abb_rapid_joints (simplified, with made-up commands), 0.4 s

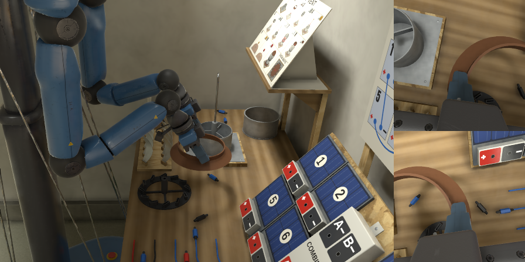R joints -28 -10 126 -14 -89 25, 439 -91 202, 51 -1 -86, -1 -100 1, 0. L joints -28 -9 125 -15 -89 25, 440 86 201, 51 1 -86, 1 -100 -1, 0. Torso joints 728. Base. Camera 316 -1144 893, 8 87 -49, 100 -7 4
T_ROB_R: MoveAbsJ [-27.6,-9.9,125.8,-14.3,-88.6,24.6], v10, fine, tool0;
T_ROB_R: g_MoveTo 0.0;
T_ROB_L: MoveAbsJ [-28.5,-9.4,125.2,-14.9,-88.5,25.4], v10, fine, tool0;
T_ROB_L: g_MoveTo 0.0;
Set_torso [728.0];
Set_base [0.0,0.0,0.0];

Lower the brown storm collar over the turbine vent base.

T_ROB_R: MoveAbsJ [-27.6,-9.8,126.1,-13.7,-88.6,24.7], v150, fine, tool0;
T_ROB_L: MoveAbsJ [-28.7,-9.3,125.6,-14.4,-88.5,25.5], v150, fine, tool0;
Set_torso [771.1];
Set_base [-0.1,0.0,0.0];
